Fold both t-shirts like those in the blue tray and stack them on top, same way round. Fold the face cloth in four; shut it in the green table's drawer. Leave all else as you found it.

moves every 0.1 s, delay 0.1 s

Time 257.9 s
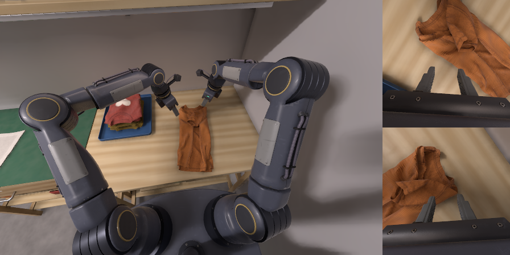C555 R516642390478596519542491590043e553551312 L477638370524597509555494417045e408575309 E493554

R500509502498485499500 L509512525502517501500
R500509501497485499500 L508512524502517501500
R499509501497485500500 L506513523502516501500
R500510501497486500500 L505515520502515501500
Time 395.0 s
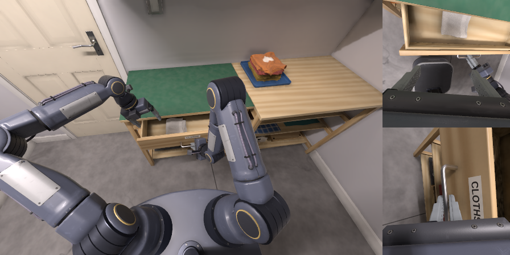C555 R499691351457570557490434574010e523572326 L448637350532595505594467513100e383574286 E493554

R497498524e505500501 L492484480499500504500
R497498524e504500501 L493487482500500504500
R497499524e504501501 L496490486500500503500
R497499524e504501502 L496493490
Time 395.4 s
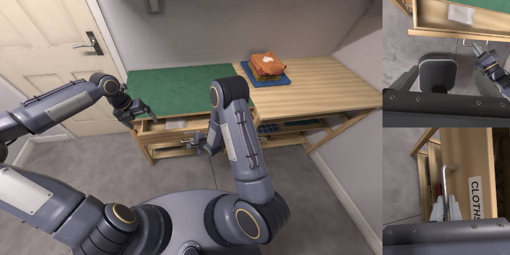C555 R498691360457570557490434574010e525572327 L445631343527596504595473513107e384568278 E493554

R497499523e504502502 L498496495499500501500
R497499523e504502503
R497499523e504503503 L501500499
R497499524e504503503
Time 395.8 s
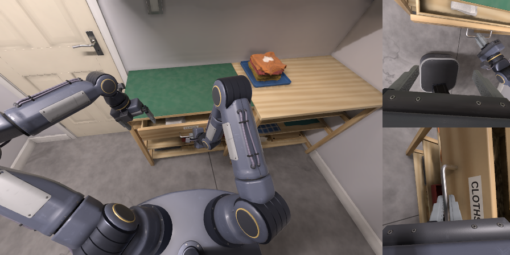C555 R496691368457570557490434574010e527572327 L444629341526597504596474514107e384566276 E493554

R497499523e504504503
R497499523e504504504
R497499522e504505504
R498499522e505505504
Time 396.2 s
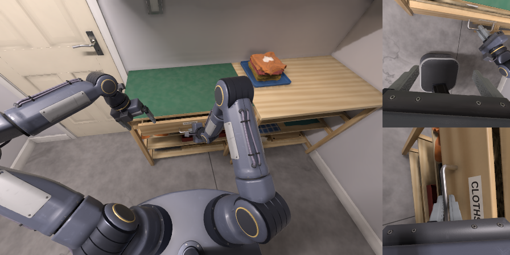C555 R495691377457570557490434574010e529573329 L444630341526597504596474514107e384566276 E493554

R498499520e504505504
R498499518e504505504
R498499516e503505503
R499499514e503504503
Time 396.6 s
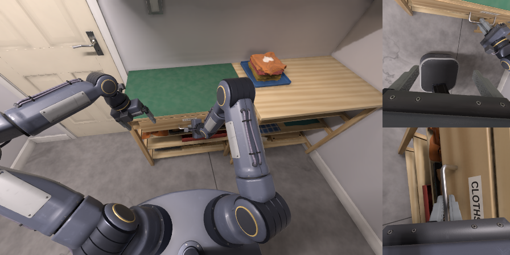C555 R494691384457570557490434574010e531575330 L444630341526597504596474514107e384566275 E493554

R499499511e502505503
R499499509e501503502
Re500503501
hold
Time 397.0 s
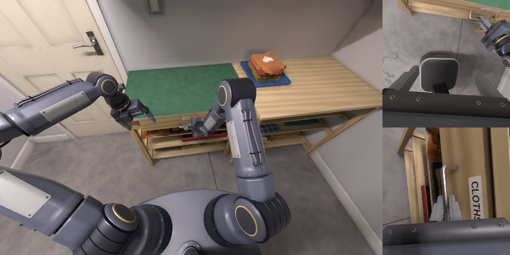C555 R494691386457571556490434575010e532576331 L444630341526597504596474514107e384566276 E493554

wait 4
L500499500
hold
hold
L501500500
hold
hold
R500499508502500500510
R500499507502500500516
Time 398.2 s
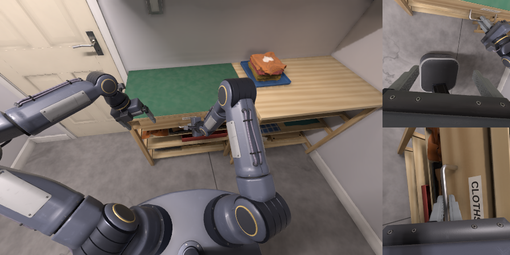C555 R494691386457571556490434575010e532576331 L444630342526597504596474514107e384566276 E493554

R500499506
R500500503
R500499499
R500499498
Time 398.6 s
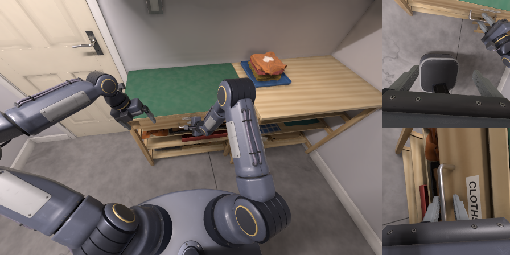C555 R494691387457570557490433574026e532576330 L444630341526597503596474514107e384566275 E493554

R502496496
R505493494
R507488491
R509485487500500500507
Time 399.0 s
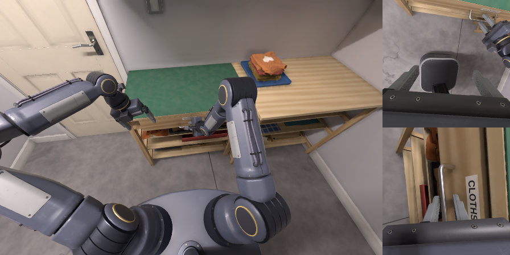C555 R495689385457570557490433574026e532574330 L444630341526597504596474514107e384566275 E493554

R511481484
R513478482500500500520
R514477481
R514477480500500500517
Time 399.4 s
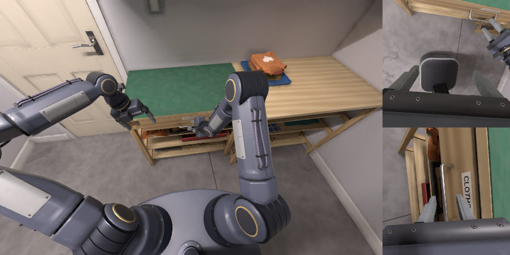C555 R499681379457570558490433574046e535567325 L444630341526597503596474514107e384566275 E493554

R515478481499500500500
R516479480498500500511
R517480480496500499500
R517482480495500499510
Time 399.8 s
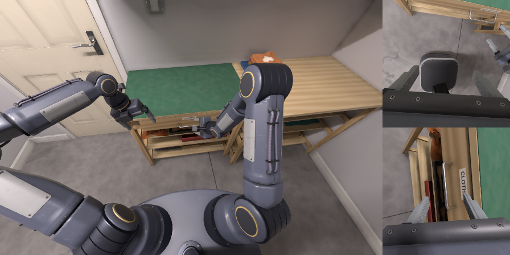C555 R506673371458571556490435575068e542557318 L444630341526597503596474514107e384566275 E493554

R518481480495500499500
R519482479495500500511
R520482479495500500500
R520483480495500499510
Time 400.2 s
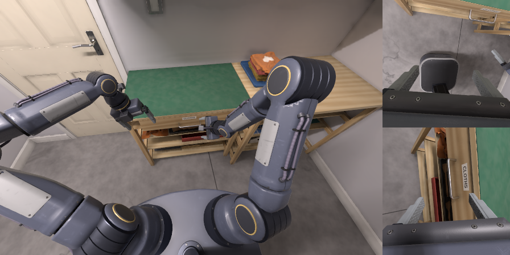C555 R513665363458575551489440579089e553549309 L444630341526597503596474514107e384566275 E493554

R520484480494500499500
R520485479494500500507
R519487482495500500500
R516489485497500499504
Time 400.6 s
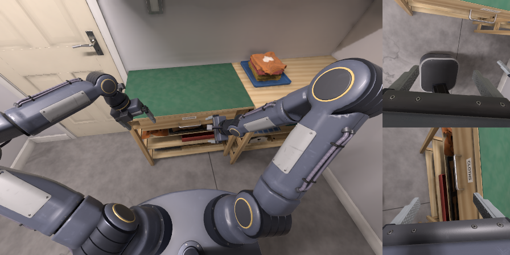C555 R521659355459579545489447584106e569545298 L444630341526597503596474514107e384566275 E493554

R513492489498500499500
R509494491498500500500
R506497494
hold
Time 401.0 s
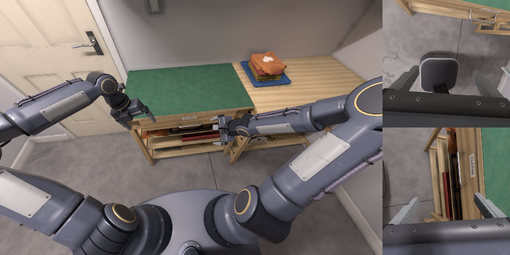C555 R526655351460581543488450586110e584547290 L444630341526597503596474514107e384566276 E493554

hold
hold
L500499499
R500499499
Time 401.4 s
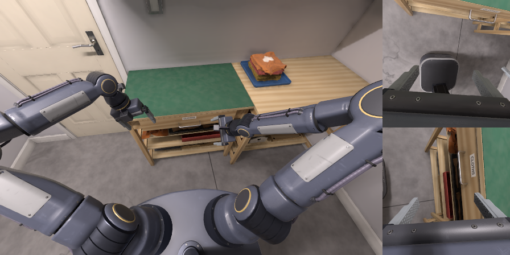C555 R526656350460581542488450586110e586548289 L444630341526597503596474514107e384566276 E493554

hold
hold
hold
hold
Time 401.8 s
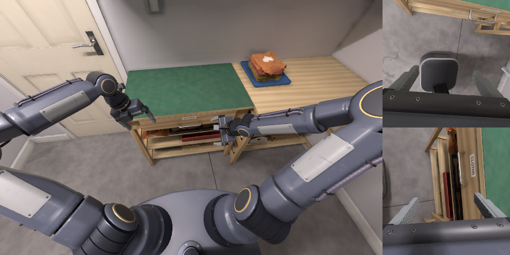C555 R526655350460581542488450586110e586548289 L444629341526597504596474514107e384566276 E493554

hold
hold
hold
hold
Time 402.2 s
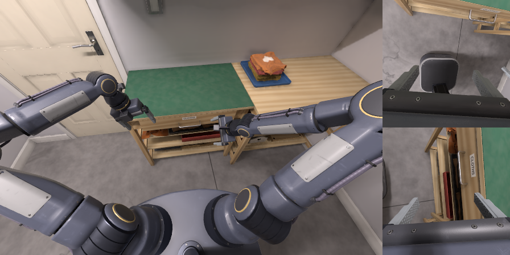C555 R526655350460581542488450586110e586548289 L444629341526597504596474514107e384566276 E493554

done
